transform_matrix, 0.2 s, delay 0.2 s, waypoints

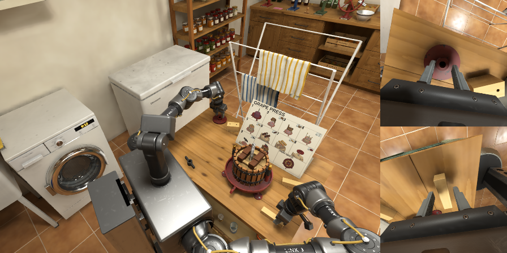R 473 -227 828, -6 20 -98, -97 -24 1, 46. L 708 507 828, 24 9 -97, 35 -94 0, 41. Base. Camera -53 -415 1825, 36 64 -68, 84 -53 -6
right matrix: 0.237 -0.970 -0.057 0.473 -0.950 -0.244 0.197 -0.227 -0.205 0.007 -0.979 0.828; gripper: 0.046
left matrix: 0.906 0.350 0.239 0.708 0.339 -0.937 0.086 0.507 0.254 0.003 -0.967 0.828; gripper: 0.041
base: 0.000 0.000 0.000

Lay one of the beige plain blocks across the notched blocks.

right matrix: 0.252 -0.966 -0.056 0.473 -0.946 -0.258 0.194 -0.226 -0.202 0.004 -0.979 0.817
base: 0.000 0.000 -0.001
